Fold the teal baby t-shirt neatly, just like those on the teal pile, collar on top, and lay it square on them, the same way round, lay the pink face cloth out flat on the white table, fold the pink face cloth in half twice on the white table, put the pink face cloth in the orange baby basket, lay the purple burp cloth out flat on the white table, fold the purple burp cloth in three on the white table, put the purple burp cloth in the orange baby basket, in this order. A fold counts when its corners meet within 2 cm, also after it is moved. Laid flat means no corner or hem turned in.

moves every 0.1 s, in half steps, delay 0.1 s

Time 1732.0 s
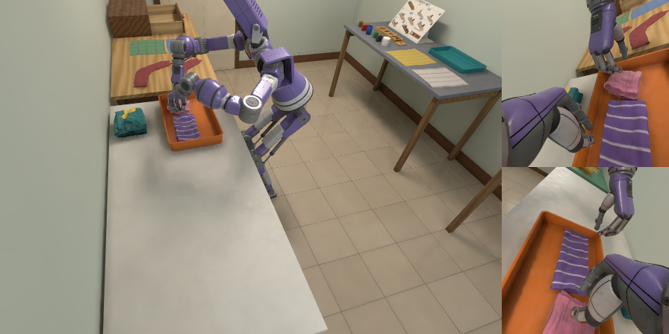C546 R424721608501598517491517402028t520524624i521568626m504567625r488568622e440695690 L429717557500600500583500444006t515464624i521442626m504443625r488442622e515684515

hold
hold
hold
R501506498
R502514497
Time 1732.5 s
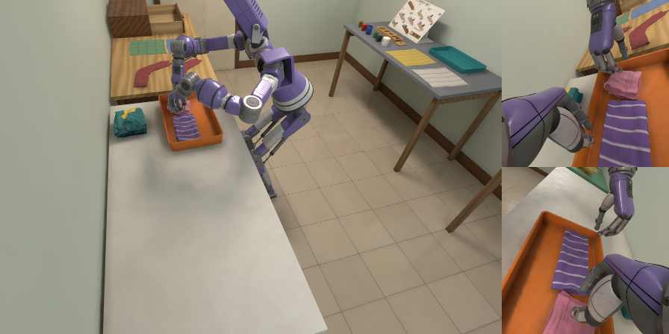C546 R424721608501598517491517402028t520524624i521568626m504567625r488568622e440695690 L429717557500600500583500444006t515464624i521442626m504443625r488442622e515684515

R503522495503500499500
R504528493503498499500
R505536492503498499500
R507540493503498499500
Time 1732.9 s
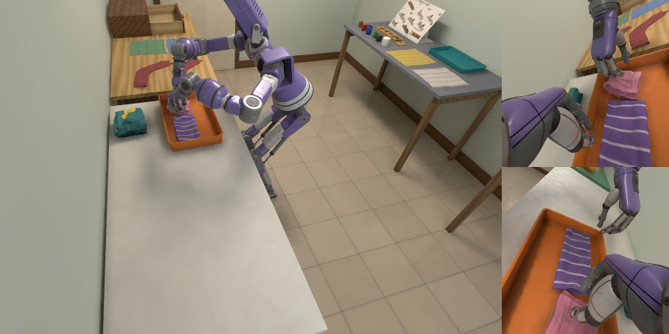C546 R424725607501598519492519402028t520524624i521568626m504567625r488568622e440697689 L429717557500600500583500444006t515464624i521442626m504443625r488442622e515684515

R507542493504500501500
R505542492504500501500
R507542490503498499500
R507542490503498499500
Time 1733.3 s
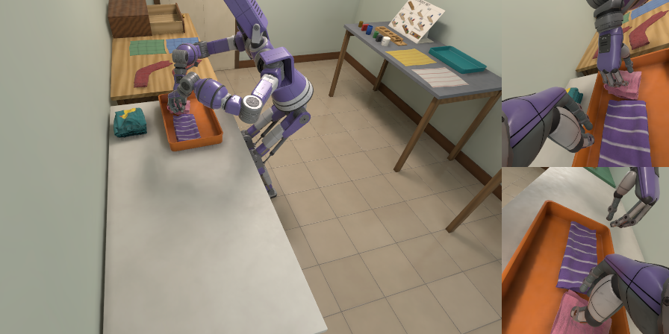C546 R426734605501598521492521403028t520524624i521568626m504567625r488568622e441700688 L429717557500600500583500444006t515464624i521442626m504443625r488442622e515684515

R505536492503498499500
R504532493
R503524495503500499500
R505516496
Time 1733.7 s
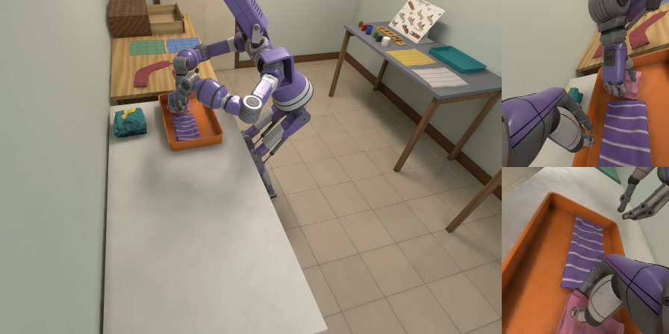C546 R427742604502597523494523403028t520524624i521568626m504567625r488568622e442704686 L429717557500600500583500444006t515464624i521442626m504443625r488442622e515684515

R504508498502500501500
hold
hold
R499508502
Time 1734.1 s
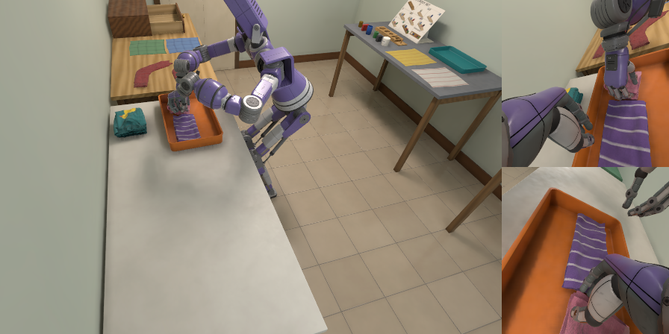C546 R428744603501597524494524403028t520524624i521568626m504567625r488568622e443705685 L429717557500600500583500444006t515464624i521442626m504443625r488442622e515684515

R499516502498500499500
R499520502
R499518502497500501500
R499516502
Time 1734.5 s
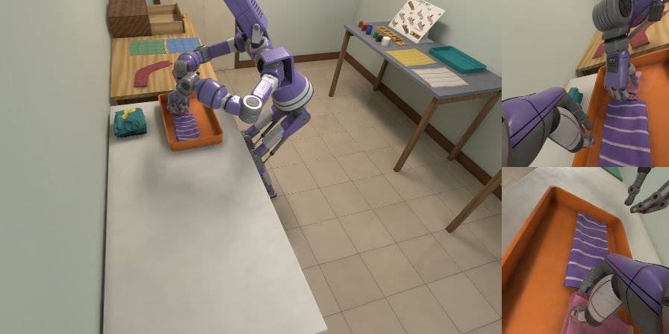C546 R427747603502597524494524403028t520524624i521568626m504567625r488568622e443706686 L429717557500600500583500444006t515464624i521442626m504443625r488442622e515684515

R499516502
R499512502
hold
hold
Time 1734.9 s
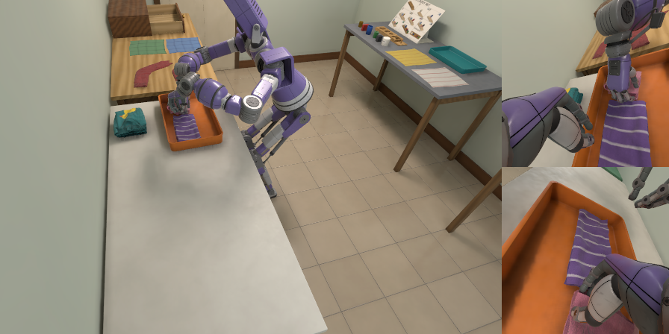C546 R427750604501597523494523403029t520524624i521568626m504567625r488568622e444708687 L429717557500600500583500444006t515464624i521442626m504443625r488442622e515684515

hold
R500500500493500500500
R501502503487500501500
R501504506480500501500
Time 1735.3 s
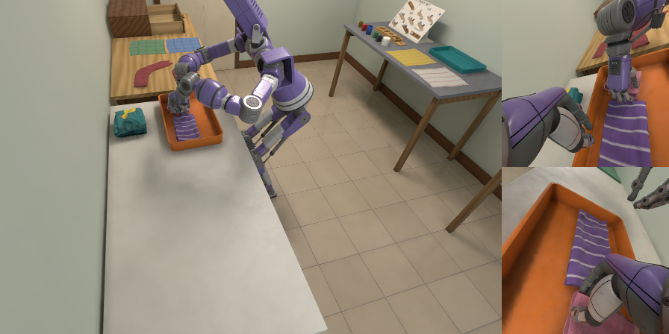C546 R427750603501598520494520402028t520524624i521568626m504567625r488568622e444708687 L429717557500600500583500444006t515464624i521442626m504443625r488442622e515684515

R501504506476500501500
R500504507473500501500
R500506507473500501500e520516546
R499506504476500501500
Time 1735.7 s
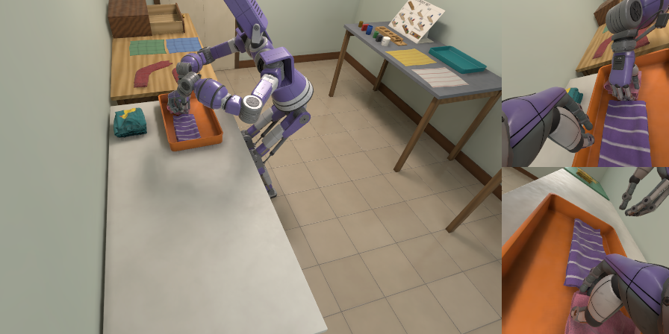C546 R427750604500600503494503400028t520524624i521568626m504567625r488568622e447712695 L429717557500600500583500444006t515464624i521442626m504443625r488442622e515684515

R501506503483500501500
hold
hold
hold
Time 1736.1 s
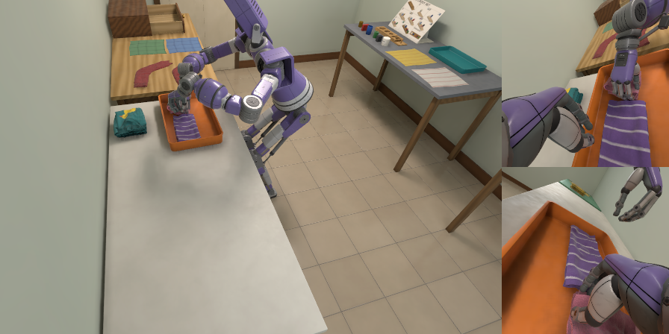C546 R427750604499600493494493400029t520524624i521568626m504567625r488568622e450714701 L429717557500600500583500444006t515464624i521442626m504443625r488442622e515684515

R500506500
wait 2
Rt501513501
hold
Rt501515500
Rt501513498
hold
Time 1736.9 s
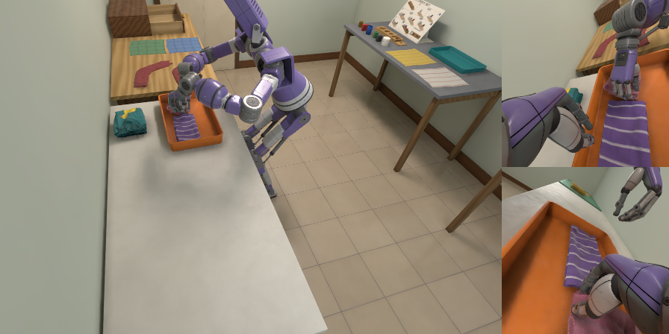C546 R427750605499600493494493400021t521531626i521568626m504567625r488568622e450714701 L429717558500600500583500444006t515464624i521442626m504443625r488442622e515684515

hold
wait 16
Rt500502499i500493499m500493500r500493500
hold
hold
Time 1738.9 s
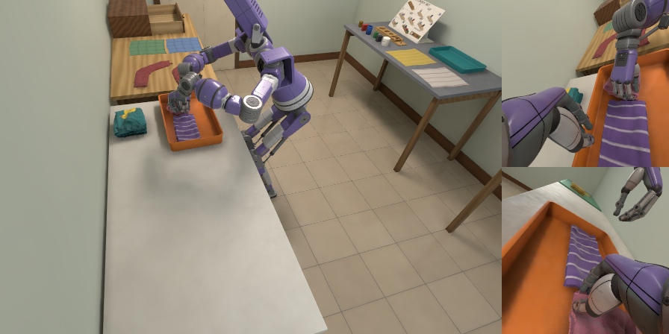C546 R427750604499600493494493400017t521535625i521567626m504566626r488567622e450714701 L429717557500600500583500444006t515464624i521442626m504443625r488442622e515684515

hold
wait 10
R500498500
R500490500503500499500
R498482499504500498500
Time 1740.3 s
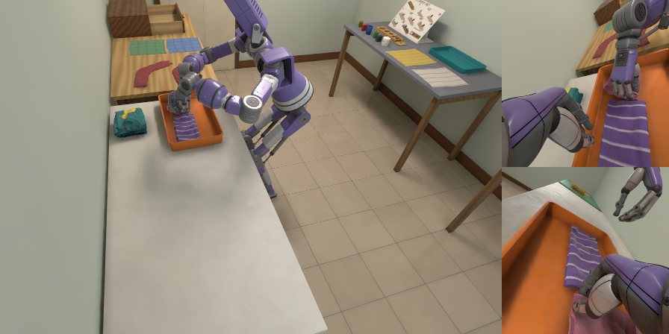C546 R427750604499600493494493400013t521534625i521561625m504562626r488561622e450714701 L429717557500600500583500444006t515464624i521442626m504443625r488442622e515684515

R499476497506500499500
R497472498506502499500
R496468499506504499500
R493470500506506499500
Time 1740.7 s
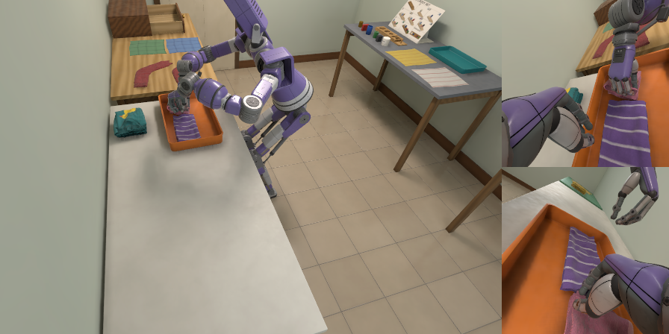C546 R427746604500600496493496400009t522536625i521561625m504561626r488561622e448711700 L429717557500600500583500444006t515464624i521442626m504443625r488442622e515684515

R493474500504508501500
R493482500504506501500
hold
hold
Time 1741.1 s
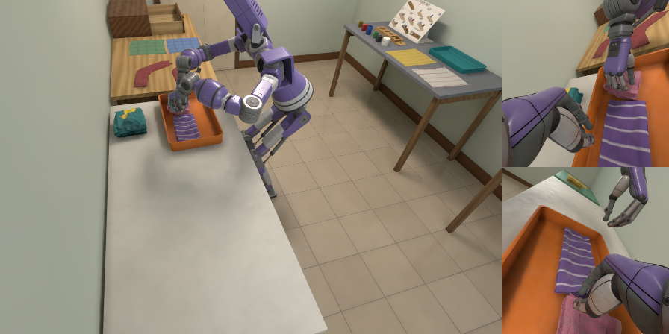C546 R426740604500600500489500401009t522536625i521561625m504561626r488561622e446708698 L429717557500600500583500444006t515464624i521442626m504443625r488442622e515684515

hold
R500500500t499488500i500506500m500507500r500507500
Rt498481501
Rt498479501
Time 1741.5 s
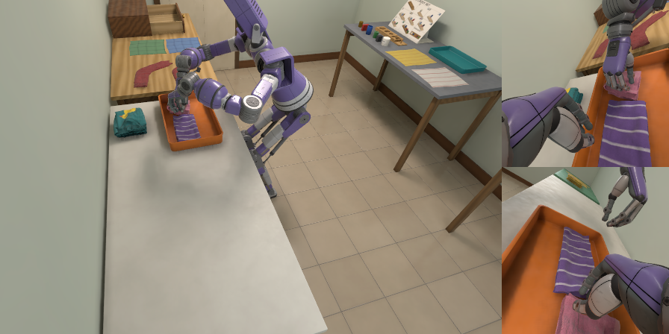C546 R425740604500600500489500401017t521531625i521564625m504564625r488565622e446708698 L429717557500600500583500444006t515464624i521442626m504443625r488442622e515684515

Rt498479500
hold
Rt499492499
hold
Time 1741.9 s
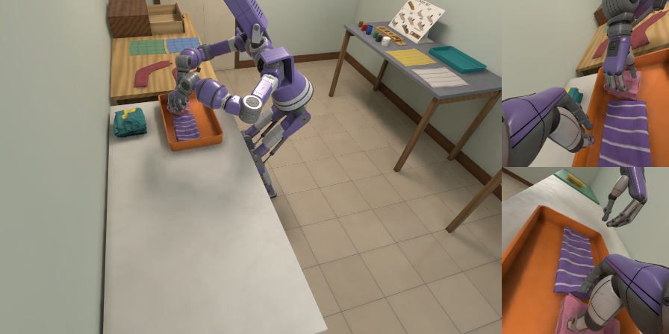C546 R425740604500600500489500401044t519508625i521567625m504568626r488568622e446708698 L429717557500600500583500444006t515464624i521442626m504443625r488442622e515684515

hold
hold
R498504499504500501500
R498506496510498499500
R497512493517496499500
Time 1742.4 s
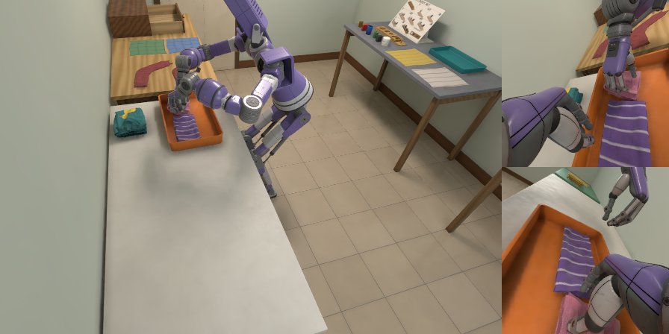C546 R425740604500600502489502401045t518507625i521567625m504568626r488568622e446708697 L429717557500600500583500444006t515464624i521442626m504443625r488442622e515684515

R495514492523496498500
R495516492524496499500
R495516492524494499500
R497516493520496499500
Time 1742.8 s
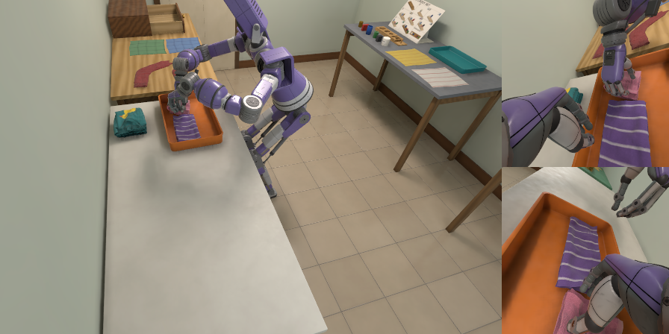C546 R425743603501598517492517402045t518507625i521567625m504568626r488568622e443706690 L429717557500600500583500444006t515464624i521442626m504443625r488442622e515684515

R498510496513498499500
R499506497507498500500
hold
hold
